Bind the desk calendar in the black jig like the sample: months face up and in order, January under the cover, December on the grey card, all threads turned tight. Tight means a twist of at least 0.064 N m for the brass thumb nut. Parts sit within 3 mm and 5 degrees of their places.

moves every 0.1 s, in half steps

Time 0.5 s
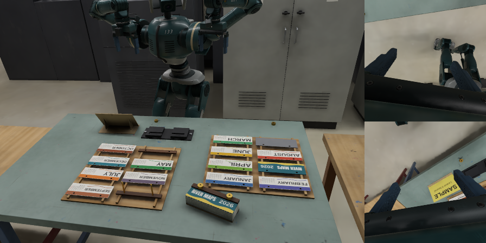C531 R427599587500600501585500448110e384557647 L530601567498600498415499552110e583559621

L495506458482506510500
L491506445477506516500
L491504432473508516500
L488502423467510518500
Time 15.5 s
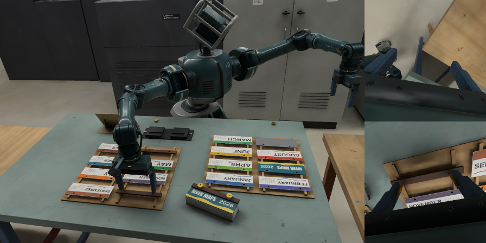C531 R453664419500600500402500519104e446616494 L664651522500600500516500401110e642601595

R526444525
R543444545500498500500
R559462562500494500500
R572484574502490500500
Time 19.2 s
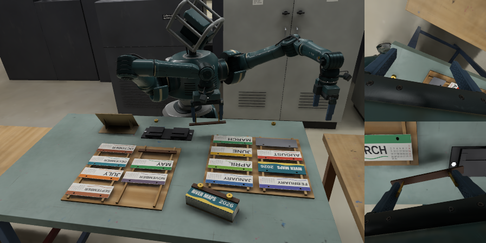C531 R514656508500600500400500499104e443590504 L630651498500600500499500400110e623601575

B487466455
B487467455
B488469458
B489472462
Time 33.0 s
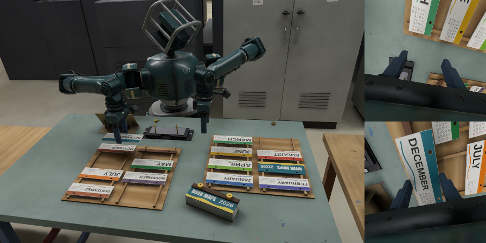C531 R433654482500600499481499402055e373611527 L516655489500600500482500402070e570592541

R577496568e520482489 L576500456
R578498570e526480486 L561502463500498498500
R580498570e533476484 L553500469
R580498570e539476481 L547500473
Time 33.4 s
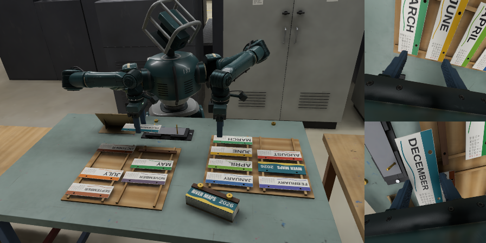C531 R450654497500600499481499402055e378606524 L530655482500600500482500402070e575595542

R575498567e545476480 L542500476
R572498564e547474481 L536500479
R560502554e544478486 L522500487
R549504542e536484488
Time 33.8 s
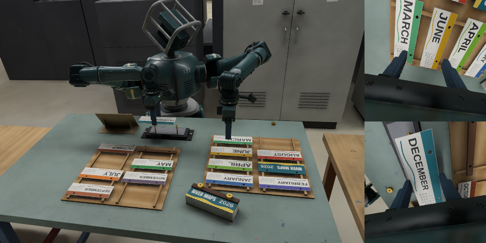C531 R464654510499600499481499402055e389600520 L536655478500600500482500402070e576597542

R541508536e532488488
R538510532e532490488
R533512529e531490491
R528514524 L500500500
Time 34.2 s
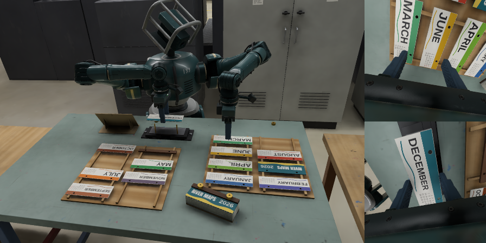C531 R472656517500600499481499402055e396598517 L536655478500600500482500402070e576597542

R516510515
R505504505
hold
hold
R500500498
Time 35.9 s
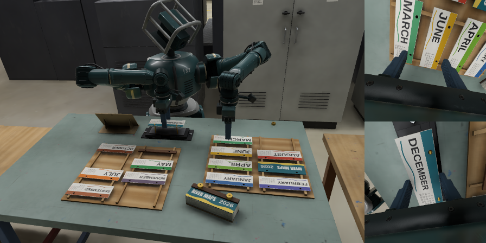C531 R472661514500600500481500402055e397600515 L536655478500600500482500402070e576597542

R500510500
R500510500
R500512500
R500512500
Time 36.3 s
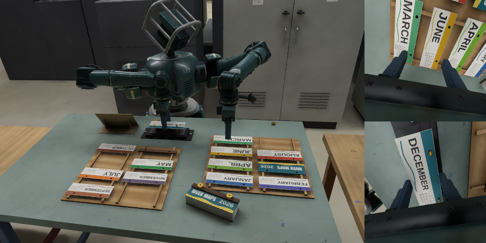C531 R472664514500600500481500402055e398601515 L536655478500600500482500402070e576597542

R500510500
R500510500
R500510500
R500510500
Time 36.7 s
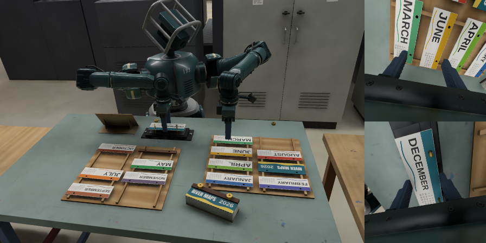C531 R472666514500600500481500402055e398602514 L536655478500600500482500402070e576597542

R500510500
R502512500
R502512500
R500512500
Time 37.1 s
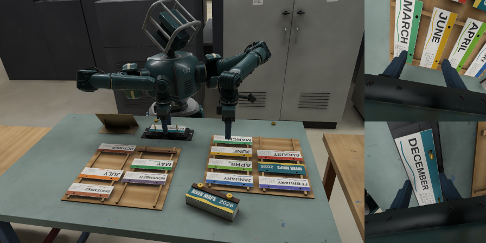C531 R472669514500600500481500402055e398603514 L536655478500600500482500402070e576597542

R500510500
R500510500
R500510500
R500512500
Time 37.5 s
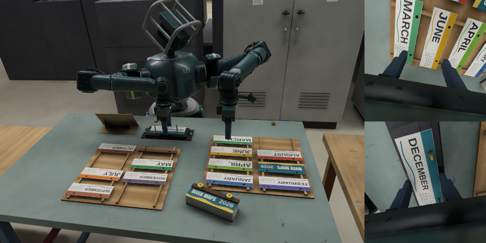C531 R472670514500600500481500402055e398604513 L536654478500600500482500402070e576597542

R500516500
R500500500
hold
hold
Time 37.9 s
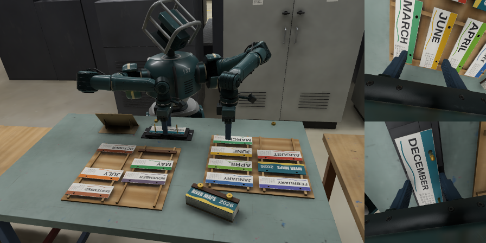C531 R472670514500600500481500402055e398604513 L536655478500600500482500402070e576597542

hold
hold
hold
R500500500500500500515
hold
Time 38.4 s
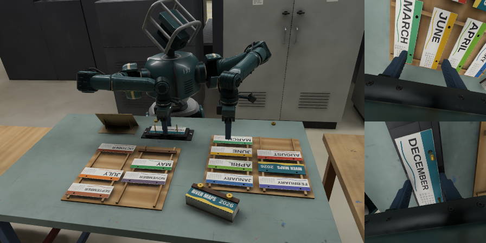C531 R472670514500600500481500402060e398604513 L536655478500600500482500402070e576597542

hold
hold
R500494500
R500480500
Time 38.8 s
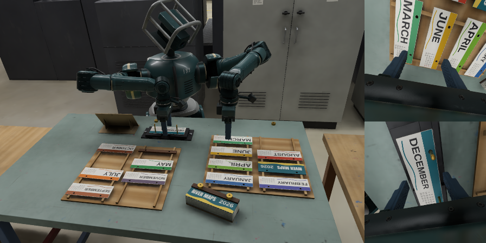C531 R472669514500600500481500402070e398604513 L536655478500600500482500402070e576597542

R500462500
R500440500
R497432486
R490450455
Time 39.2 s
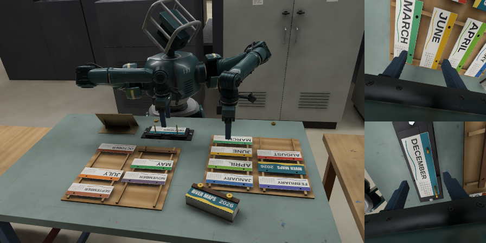C531 R472657512500600500482500402070e397600515 L536655478500600500482500402070e576597542

R483472424
R479490406e493510497
R477498401500498500500
R477500399
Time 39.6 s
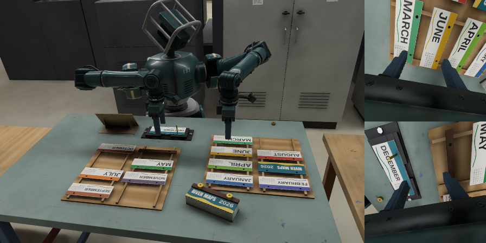C531 R467654492500600501482501402070e396602515 L536655478500600500482500402070e576597542

R476502397
R476502397
R476502397
R477502399498498500500
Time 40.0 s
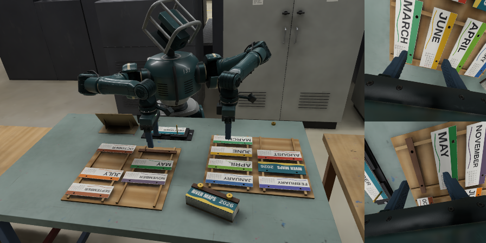C531 R462655470500600501482501402070e399607512 L536655478500600500482500402070e576597542

R478502396
R478506396
R479516400
R481532408
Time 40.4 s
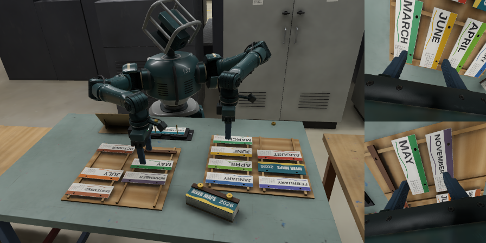C531 R457657448500600501483501401070e410611507 L536655478500600500482500402070e576597542

R485544427
R489546453
R497534476
R500518490
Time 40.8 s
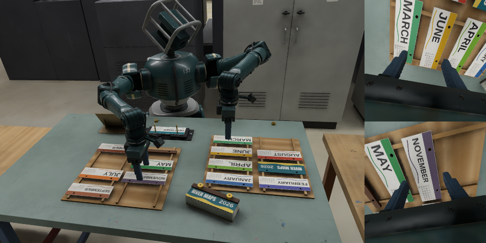C531 R455665439500600500483500401070e419617505 L536655478500600500482500402070e576597542

hold
R500500500500500500500
hold
hold
R502514500
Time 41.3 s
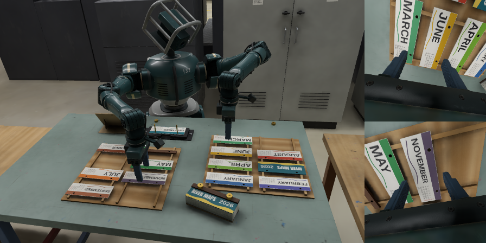C531 R455665439500600500483500401070e419617504 L536655478500600500482500402070e576597542

R502528500
R500534500
R500530500
R500520500
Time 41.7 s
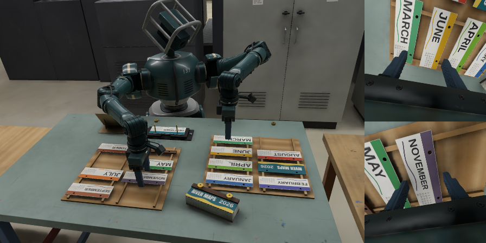C531 R455672439500600500483500401070e418620504 L536655478500600500482500402070e576597542

hold
hold
R500500500500500500479
hold
hold
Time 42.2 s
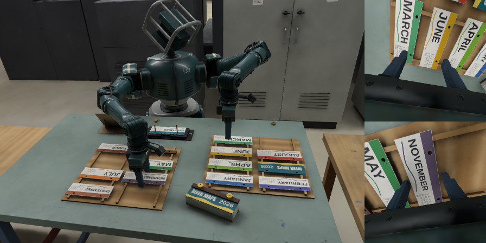C531 R455673439500600500483500401061e418621504 L536655478500600500482500402070e576597542

hold
hold
hold
R500496502500500500493
R501480504500500500504
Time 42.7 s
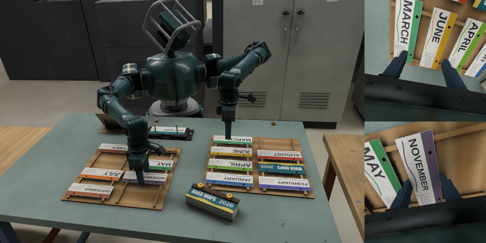C531 R455672439500600500483500401055e418621504 L536655478500600500482500402070e576597542

R502460508
R505438523e486458511
R510424545
R516436570
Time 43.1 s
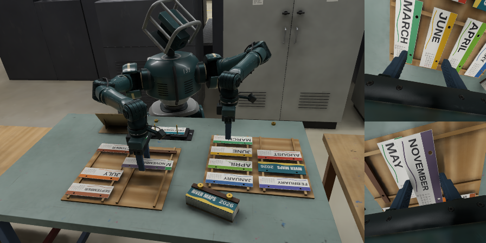C531 R457658446500600500483500401055e414613506 L536655478500600500482500402070e576597542

R521460590
R521478602
R524490605502502500500
R525498609
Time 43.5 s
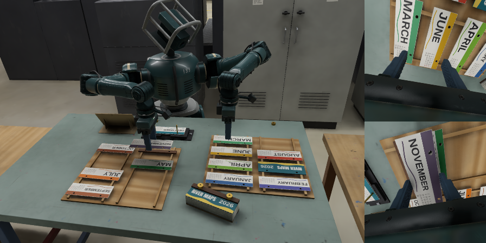C531 R462654468500600499483499402055e402607511 L536655478500600500482500402070e576597542

R525500607
R524498605
R527498607502502500500e485480516
R526500603e493478514
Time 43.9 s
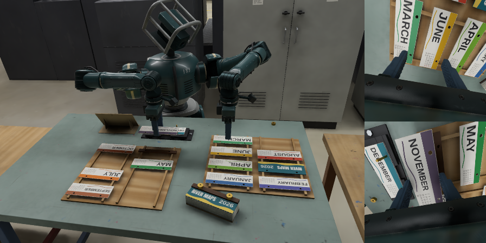C531 R467654491500600500482500402055e396603514 L536655478500600500482500402070e576597542

R523500601e498480511
R519502584
R518504568
R515508558
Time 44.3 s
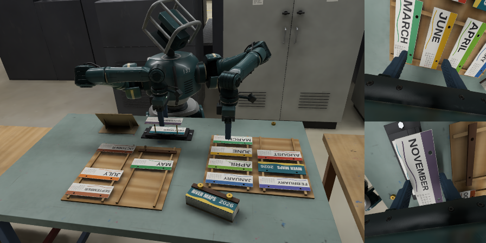C531 R471654508500600500481500402055e396600516 L536655478500600500482500402070e576597542

R512512551
R511514547
R511514539
R507508521
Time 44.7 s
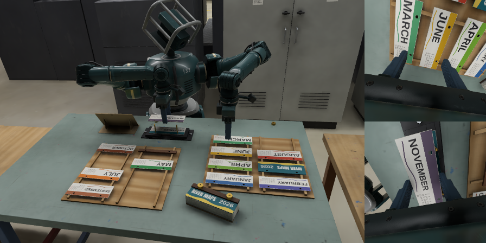C531 R473657518500600500482500402055e398599516 L536655478500600500482500402070e576597542

R502502508
hold
hold
R500500498
R499502494500502500500
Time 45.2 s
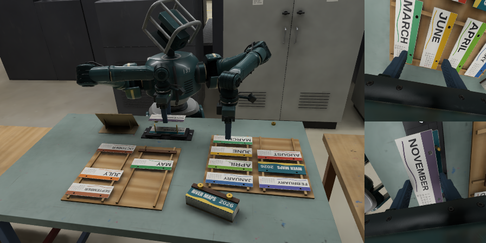C531 R473657518500600500482500402055e398599516 L536655478500600500482500402070e576597542

R498504490
R498502490
R498502490
R498502490
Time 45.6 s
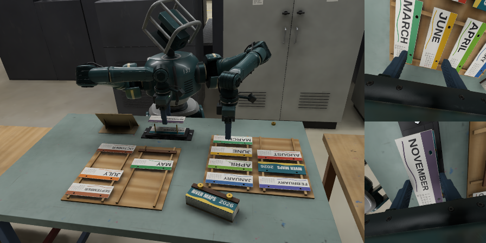C531 R473658516500600500481500402055e398600516 L536655478500600500482500402070e576597542

R498504490
R500504492
R501508494
R500510498
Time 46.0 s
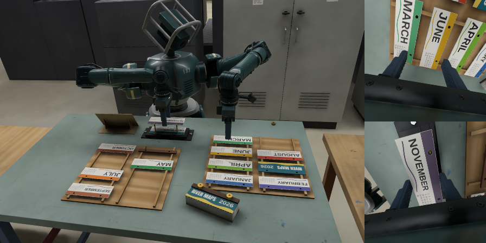C531 R473659514500600500481500402055e397601515 L536655478500600500482500402070e576597542

R500510500
R500510500
R500512500
R500512500
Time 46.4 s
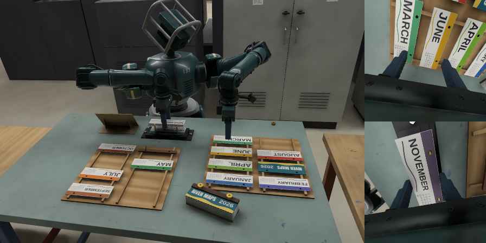C531 R472661514500600500481500402055e397602515 L536655478500600500482500402070e576597542

R500510500e502496502
R500510500
R500510500
R500512500
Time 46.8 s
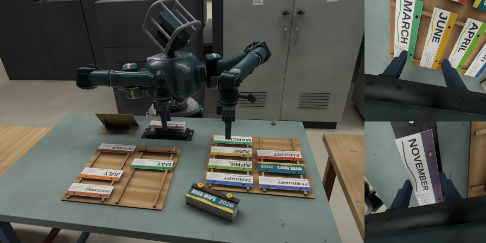C531 R472664514500600500481500402055e398602515 L536655478500600500482500402070e576597542

R500510500
R500510500
R500510500
R500510500
